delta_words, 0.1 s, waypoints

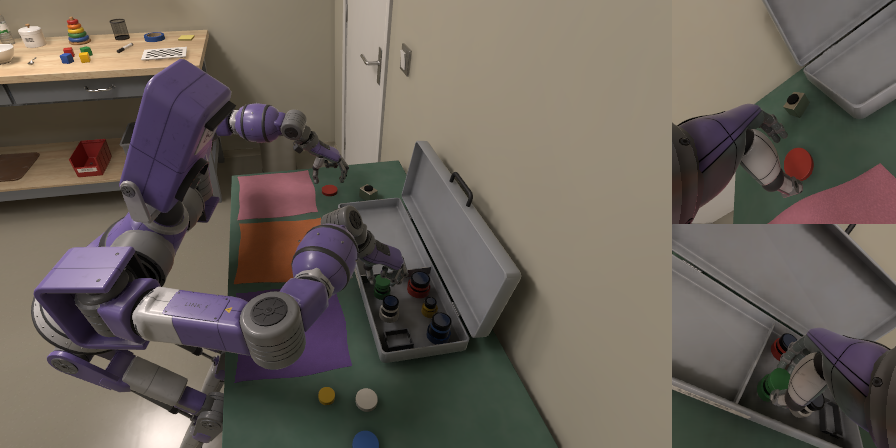R 115 752 691, 0 100 0, 100 0 8, 31, tips 16 23 124, 24 69 125, 6 68 125, -10 43 55. L -23 762 1149, -1 100 -1, -99 -1 -17, 68, tips 15 -5 125, 23 -88 125, 7 -88 125, -10 -40 66. Base. Camera 1613, 0 64 77, 100 0 0

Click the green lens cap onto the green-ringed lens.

R down 4 tipaway 0 close 14t502528491i498487497m500488495r500500500 L right 0 tipaway 0t500499500i500500500m500500500r500499499 B499500500
